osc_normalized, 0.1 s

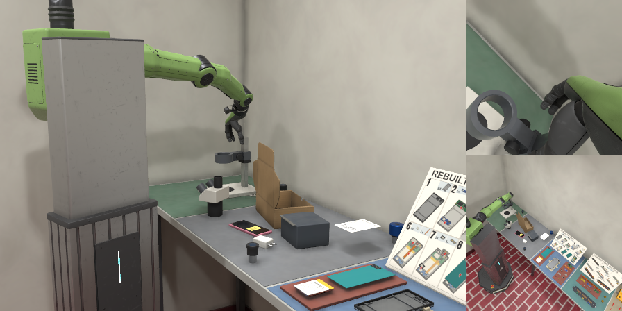R 200 -833 225, -8 -23 -97, 96 -29 -1, 70, tips 15 4 124, 24 89 125, 6 89 126, -10 40 66. Base. Camera -1223 671 561, 68 -71 -19, -72 -69 0

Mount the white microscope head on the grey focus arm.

[-0.001, -0.003, 0.008, 0.000, 0.000, 0.000, -0.46, 0.000, 0.000, 0.000, 0.000, 0.000, 0.000, 0.000, 0.000, 0.000, 0.000, 0.000, 0.000, 0.000, 0.000, 0.000]
